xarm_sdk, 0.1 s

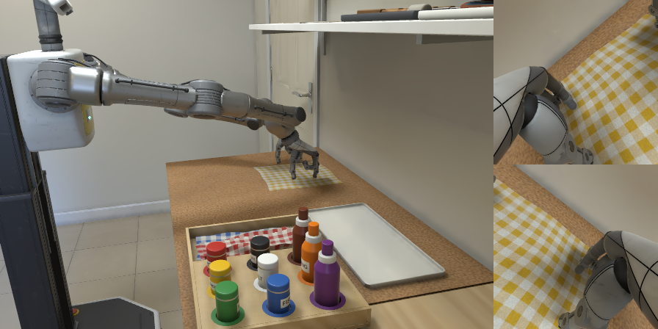R 843 -61 33, -5 0 -100, 100 -5 -5, 42, tips 12 11 134, 16 91 136, 7 47 80, -11 43 72. L 851 127 31, -5 1 -100, -99 10 5, 43, tips 12 -10 134, 16 -91 136, 7 -47 80, -11 -44 71. Base. Camera 298 -1429 568, 22 92 -32, 97 -25 -4
right.set_servo_cartesian([843.0, -61.3, 33.3, -177.1, 0.0, 86.8])
right.set_gripper_position(347)
right.move_thumb(12.0, 10.6, 134.2)
right.move_index(16.3, 91.2, 135.7)
right.move_middle(6.6, 47.0, 80.0)
right.move_ring(-10.7, 43.4, 71.6)
left.set_servo_cartesian([851.1, 126.5, 31.4, 177.0, 0.1, -95.8])
left.set_gripper_position(352)
left.move_thumb(11.9, -10.2, 134.4)
left.move_index(16.4, -91.3, 135.5)
left.move_middle(6.5, -47.3, 80.2)
left.move_ring(-11.0, -43.5, 71.0)
base.move(0.0, 0.0, 0.0)

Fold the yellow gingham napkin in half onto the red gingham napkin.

right.set_servo_cartesian([844.2, -61.9, 23.1, -177.1, 0.0, 86.3])
right.set_gripper_position(345)
right.move_thumb(12.4, 10.5, 134.2)
right.move_index(16.4, 91.4, 135.7)
right.move_middle(6.3, 47.1, 79.3)
right.move_ring(-10.7, 43.0, 71.3)
left.set_servo_cartesian([852.0, 125.3, 21.8, 177.1, -0.1, -96.3])
left.set_gripper_position(353)
left.move_thumb(12.5, -10.6, 134.4)
left.move_index(16.4, -91.5, 135.5)
left.move_middle(6.2, -46.6, 79.4)
left.move_ring(-11.0, -43.9, 70.5)
